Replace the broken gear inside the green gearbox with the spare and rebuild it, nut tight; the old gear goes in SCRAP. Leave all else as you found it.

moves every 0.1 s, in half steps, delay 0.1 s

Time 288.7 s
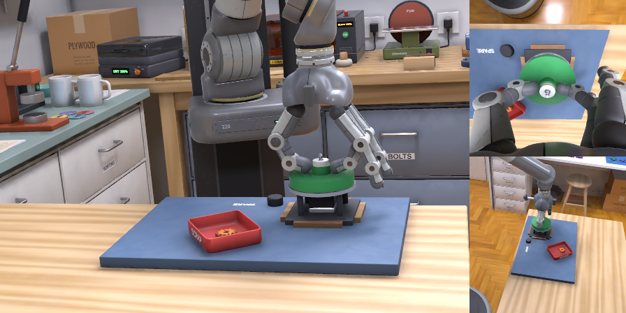C514 R530585560500600500595500469030t500472658i530600675m500525660r470594676e515469645

R500498500
R500486500t500499500i500507496m500502500r500509496
R500470500i500515491r500517491
R497456501500496500500i500516490r500517491
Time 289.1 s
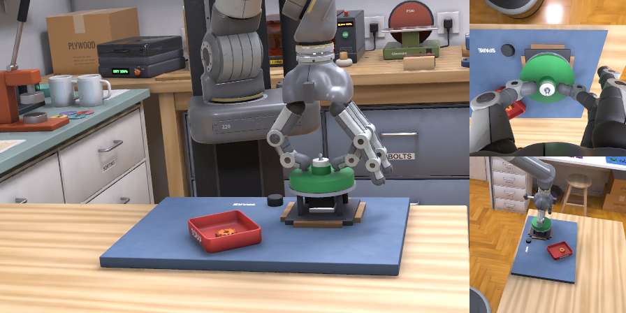C514 R530583560500600500595500469035t500470658i530602673m500527660r470598675e515469646

R495448504500488500500i500513491m500501500r500516490
R481454518500468500500i500512491r500515489
R463466538500446500500i500510492r500511491
R447484554500430500500r500507494
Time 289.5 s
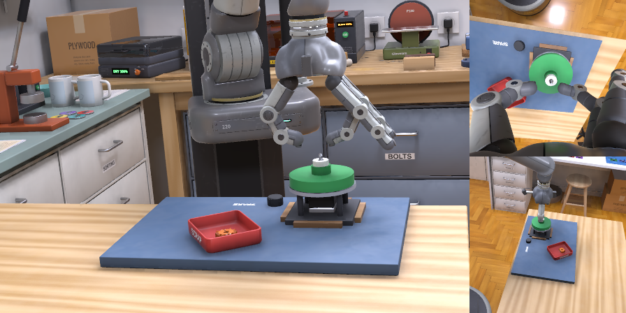C514 R526572564500600499600500493036t500469658i530621660m500528660r470621661e510464654

R439504563502420501500r500504497
R442534558502414501500
R453560546502414501500i500501499
R468578529502416501500r500501499
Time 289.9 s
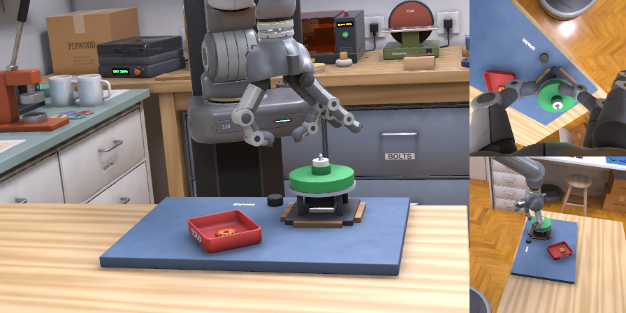C514 R514577575500600499588500548036t500469658i530624658m500528660r470624658e503460661

R483582518500422500500
R492564509500440500500
R498540503500462500500
R500518500500482500500i500502498
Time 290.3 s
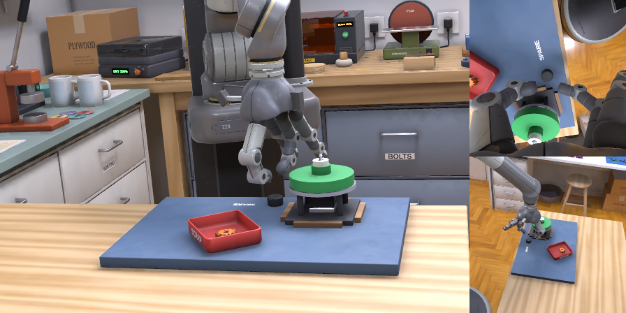C514 R511592578500600500552500585036t500469658i530623658m500528660r470623658e501462656

hold
R500500500
hold
R500502500
R499510502
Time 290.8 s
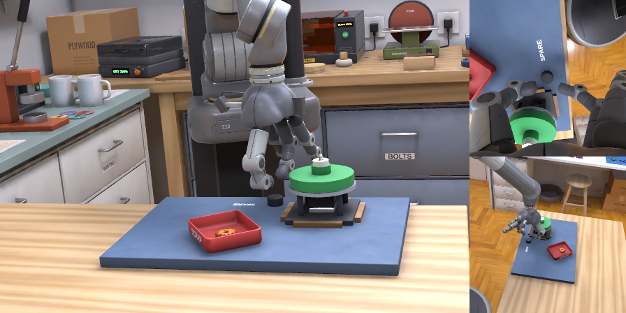C514 R511594579500600500548500588036t500469658i530623659m500528660r470623658e501462655

R499518502e508504491
R500522500
R500522500
R500518500
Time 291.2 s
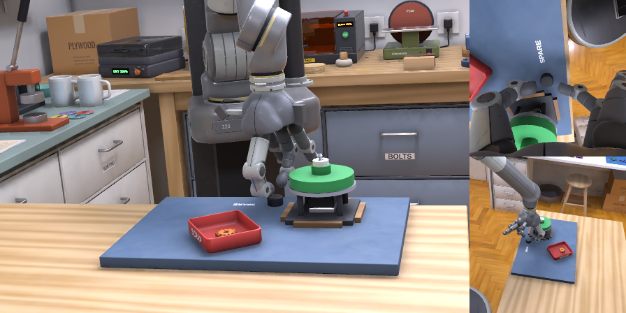C514 R511598579500600500548500588036t500469658i530623659m500528660r470623658e502463653

R500514500
hold
hold
hold
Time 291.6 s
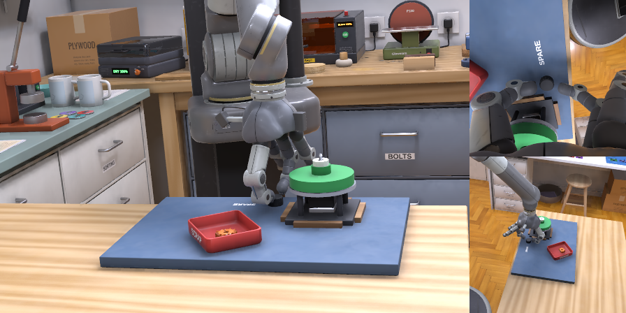C514 R511600579500600500548500587036t500469658i530623659m500528660r470623658e502464651

hold
Rt500504500i500502498m500496500r500501499
Rt500505500m500495500
Rm500495500
Rt500504500m500495500r500502498
Rm500495500
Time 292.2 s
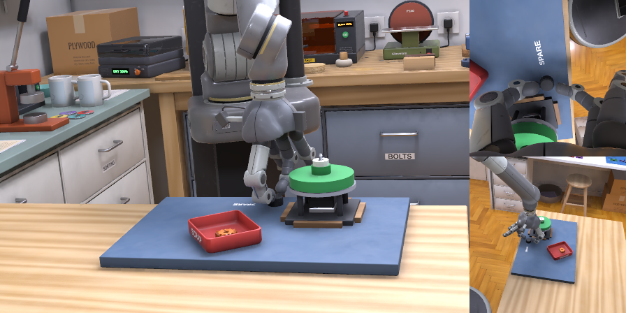C514 R511600579500600500548500587027t500473658i530622660m500524660r470623659e502464651

Rt500503500m500495500
Rt500503500m500495500
Rt500504500m500495500
Rt500504500m500495500
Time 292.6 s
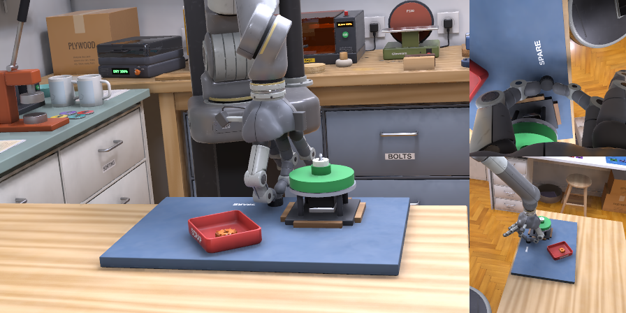C514 R511600579500600500548500587019t500476658i530622660m500518660r470622659e502464651

Rt500500499m500498499r500502498
Rt500502498i500500499m500495497r500499500
Rt500504497i500496503m500492495r500496504
Ri500492506r500493506
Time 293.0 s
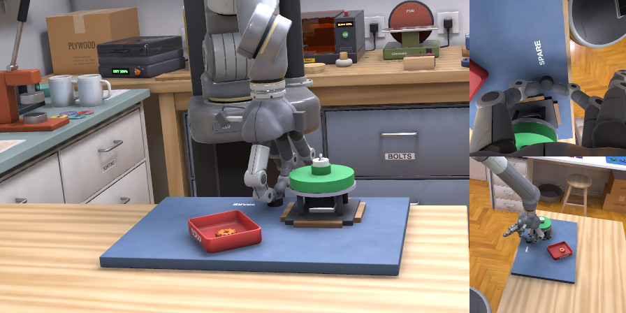C514 R511600579500600500548500587018t500476658i530618663m500518660r470619662e502464651

R499490502t500506498i500493505m500491496r500493505
R500478500i500496503r500493505
R501452498500496500500t500506497i500499501r500493505
R506430494500492500500r500493505
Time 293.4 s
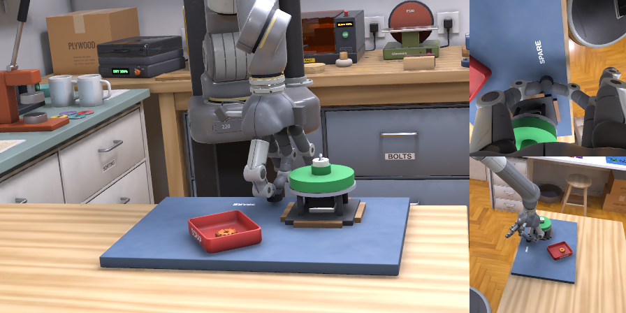C514 R511595579500600500547500588018t500476659i530607671m500517660r470611668e501463654

R513416487500490500500
R522414478500490500500r500498501
R536424464502490501500
R548436453503490499500
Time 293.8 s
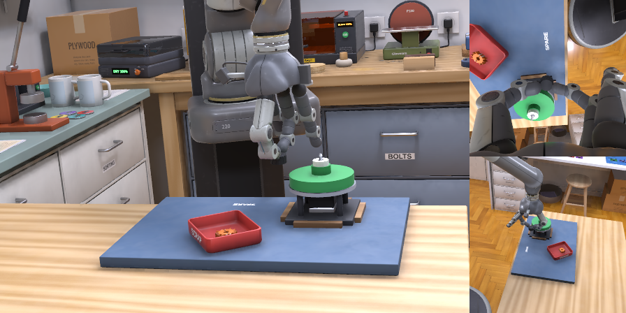C514 R516576574500600499540501591018t500476658i530609670m500517660r470606671e501460660

R559458443501488498500i500499500r500498501
R560478442500490500500r500496502
R548498453500492500500
R531508468i500495503r500496502
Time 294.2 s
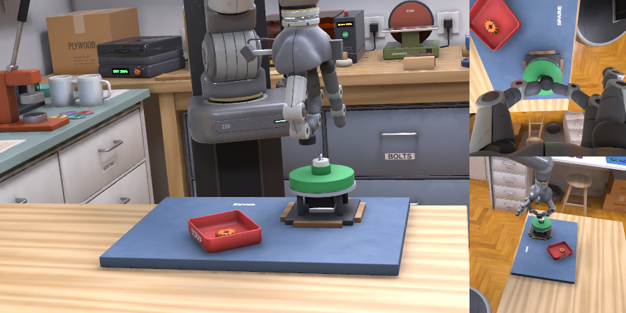C514 R528570562500600501533499594018t500476658i530607670m500517660r470603673e505465651

R514508486498498499500i500493504r500496502
hold
Rr500496502
Ri500497501
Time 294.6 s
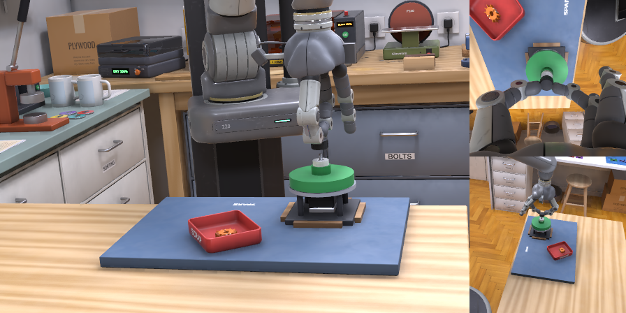C514 R530571560500600500532500595018t500476658i530601674m500517660r470599675e506466649

hold
R500506500i500497501r500498501
R502512501i500496501
R502514501
R500512500
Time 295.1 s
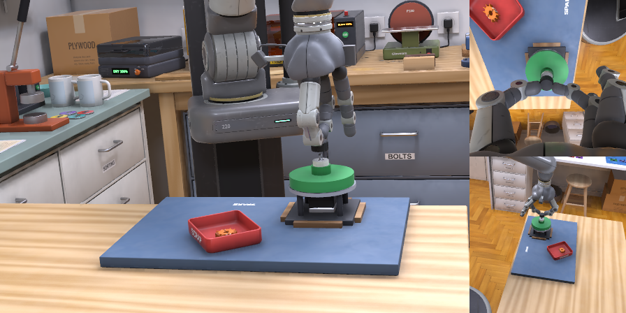C514 R530573560500600500533500595018t500476658i530596676m500517660r470597676e506466648

R500510500
R500508500
R500506500
R500504500
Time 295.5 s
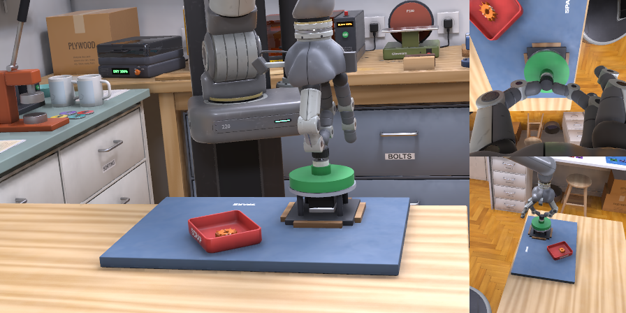C514 R530575560500600500533500595018t500476658i530595676m500518661r470597676e506467648

R500504500
hold
hold
R500504500500512500500t500508496i500502500m500487494r500500499
R500504500500526500500t500510495i500501500m500485492
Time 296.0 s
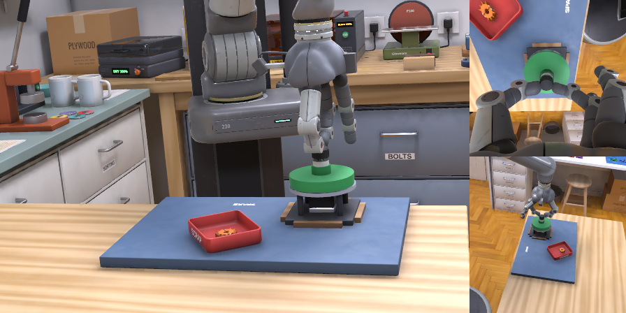C514 R530575560501600500534500594018t500476658i530595676m500518660r470597676e506467648

R501504498502546501500m500484492r500499500
R501504498502566501500i500499501e521502502
R501504498500584500500
R501504498500596500500
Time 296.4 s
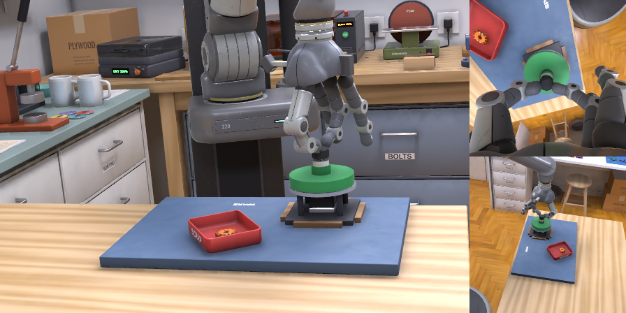C514 R530575560500600500575500566018t500476658i530596676m500518660r470596676e510467648

R501504498500602500500
R499504497500606500500
R498504499500606500500
R498504499500606500500
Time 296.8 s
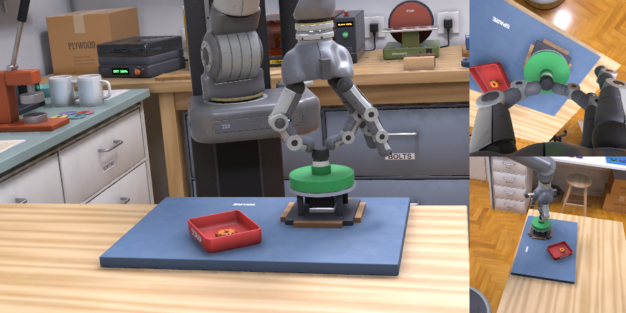C514 R531575560500600500600500504018t500476658i530595676m500518660r470595676e512467649

R498504499500606500500
R498504499500606500500e529506503
R498504499500608500500
R497504501500608500500
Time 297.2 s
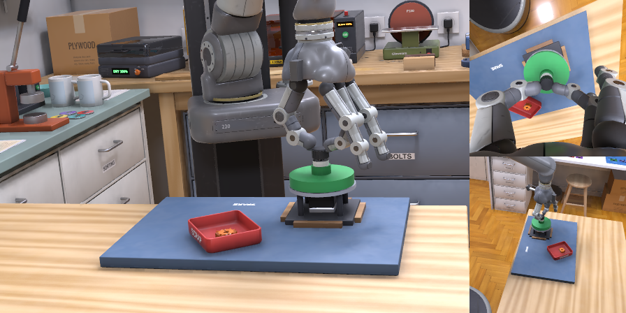C514 R530575559500600499572500430018t500476658i530595676m500518660r470595676e517468650

R497504501501606498500
R499504502501606498500
R499504502500606500500
R499504502502606501500e534510506
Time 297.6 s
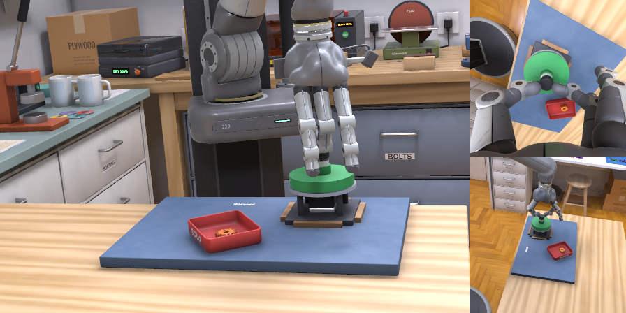C514 R530575559500600500488500401018t500476658i530595677m500518661r470595676e524469651

R499504502502606501500
R499504502500606500500
R501504503500608500500
R501504503502608501500
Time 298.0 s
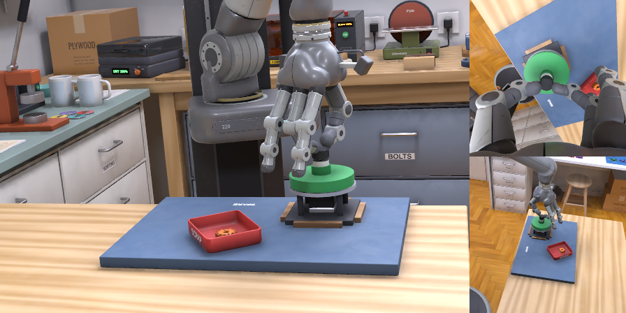C514 R529575559500600500420500440018t500476658i530595677m500518660r470595676e531471652

R501504503502606501500
R501504503500606500500e546520507
R501504503500606500500
R503504502501606503500m500485492r500499500
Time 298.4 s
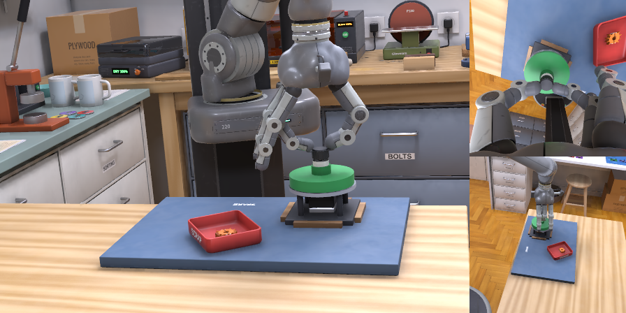C514 R529575560501600500401501517018t500476658i530595677m500517660r470595676e540475653

R503504502502608501500
R502504501500608500500
R502504501500606500500
R502504501500606500500
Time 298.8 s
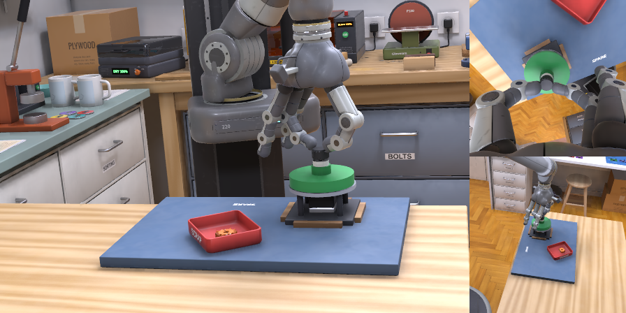C514 R530575560500600500445500583018t500476658i530595677m500518660r470594676e550481654

R503504499502606501500
R503504499502608501500
R503504499500608500500
R501504498500604500500
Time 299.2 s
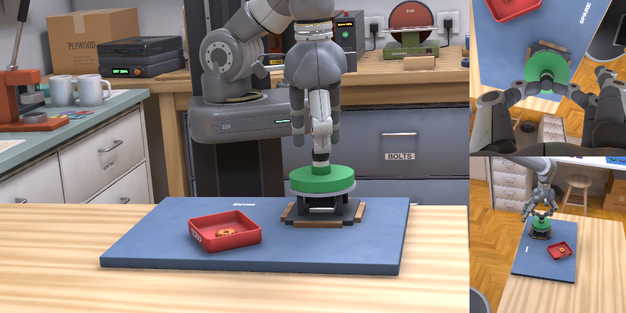C514 R530576560500600500513500599018t500476658i530595677m500518660r470594676e558489653

R501504498502590501500e543562490
R501504498502570501500e545572487
R500504500500540500500
R500504500500514500500
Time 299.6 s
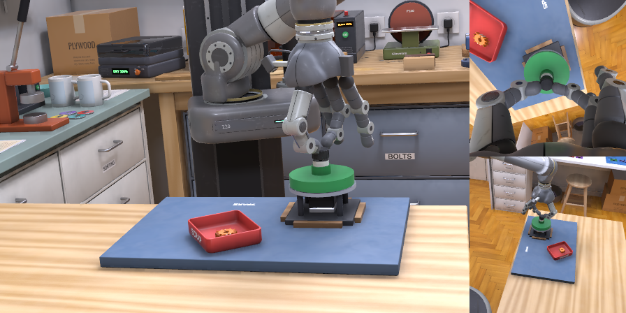C514 R530576560500600500567500574018t500476658i530595677m500518660r470594676e568502651

hold
hold
Rt500505498m500492496e505512496
R499504502500496500500t500501500m500499500e508518496
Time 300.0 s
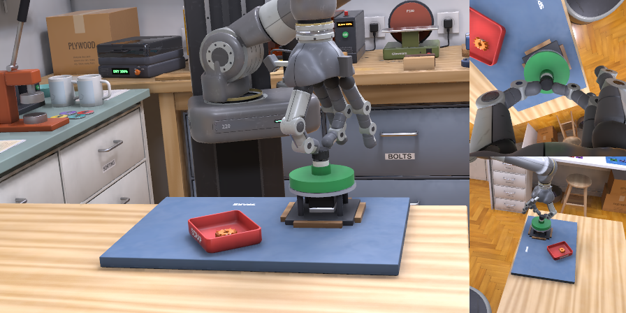C514 R530576560500600500569500572018t500476658i530595677m500518660r470594676e569504651

R497504501500492500500t500499500m500501500
R497504501500484500500t500497500m500503500
R497502501500448500500t500496500m500504500
R497500501500412500500
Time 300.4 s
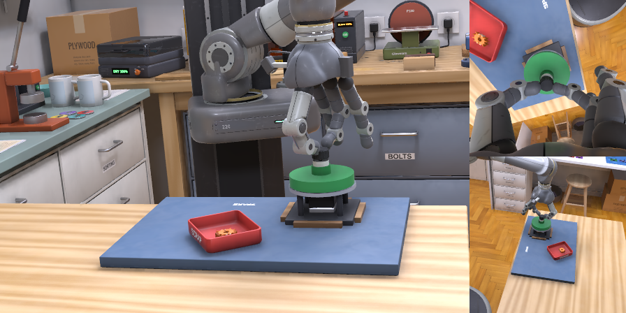C514 R530576560500600500553500585023t500474658i530595677m500520660r470594676e568503651

R500498500500396500500t500499500i500502499m500503500r500502499
R500498500500392500500t500501500i500514492r500514493
R498498499500392500500t500502500i500521488r500520489
R497498501500392500500i500520487
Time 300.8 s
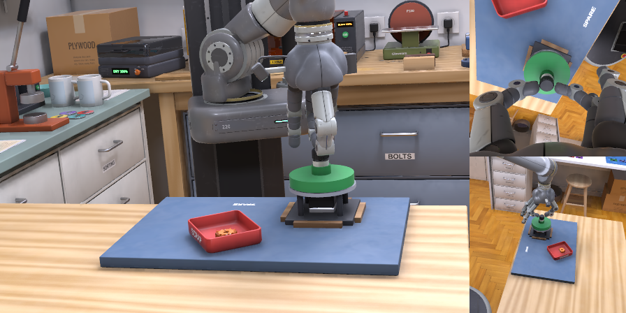C514 R530576560500600500474500596026t500474658i530607670m500523660r470605671e559490653

R497500501500392500500i500514490r500515490
R498500499500392500500i500505496r500512491
R499498497500392500500i500506495r500509493
R501498498500394500500i500505496r500505495
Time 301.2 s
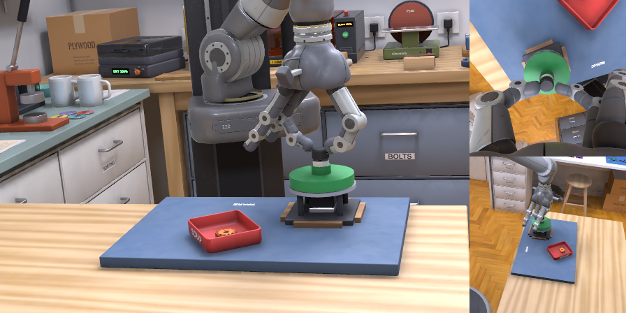C514 R530576560500600500411499545025t500475658i530619662m500523660r470622660e547480653

R500500500498394499500i500505496
R498500499501392498500i500505496r500502498e458476498
R498498499500392500500i500503497
R501498498500394500500
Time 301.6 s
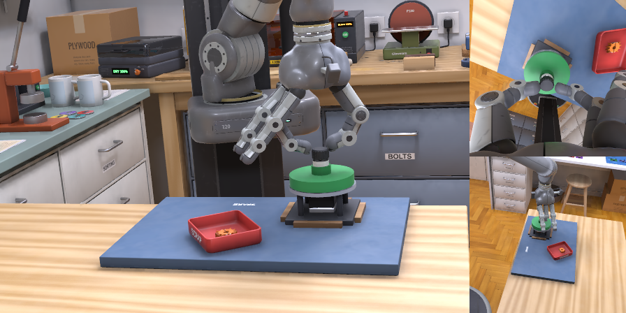C514 R529576560500600500404500474025t500475658i530623659m500523660r470624657e539475653

R502500501500394500500
R501500498500392500500
R501500498501392498500
R500500500501394498500
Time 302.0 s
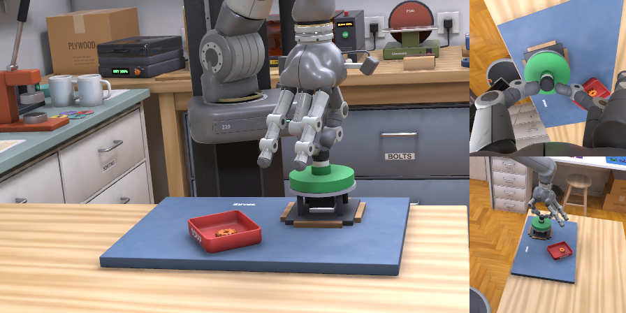C514 R530576559500600500464500407025t500475658i530624657m500523660r470625656e528470651

R500500500500394500500e475492498
R502500501500392500500
R502498501500392500500
R500498500500394500500
